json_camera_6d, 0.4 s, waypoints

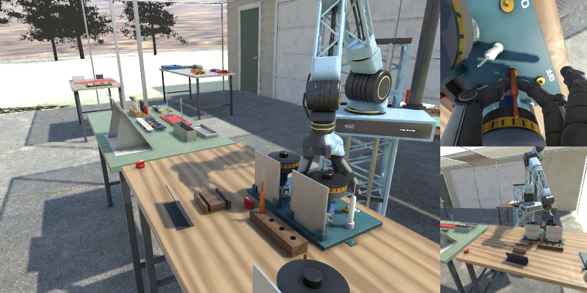R 300 123 892, 8 94 33, 100 -5 -7, 5, tips 0 -16 173, 30 94 176, 0 13 175, -30 97 176. Base. Camera 1362, -3 -94 -33
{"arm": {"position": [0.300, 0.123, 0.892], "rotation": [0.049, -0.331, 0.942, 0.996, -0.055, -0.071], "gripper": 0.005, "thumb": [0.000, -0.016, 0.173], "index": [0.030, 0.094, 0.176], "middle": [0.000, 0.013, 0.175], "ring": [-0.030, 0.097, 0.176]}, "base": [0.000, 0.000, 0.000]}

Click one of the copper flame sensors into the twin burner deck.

{"arm": {"position": [0.299, 0.122, 0.892], "rotation": [0.049, -0.331, 0.942, 0.996, -0.053, -0.071], "gripper": 0.006, "thumb": [0.000, -0.017, 0.173], "index": [0.030, 0.094, 0.176], "middle": [0.000, 0.013, 0.176], "ring": [-0.030, 0.098, 0.175]}, "base": [0.000, 0.000, 0.000]}
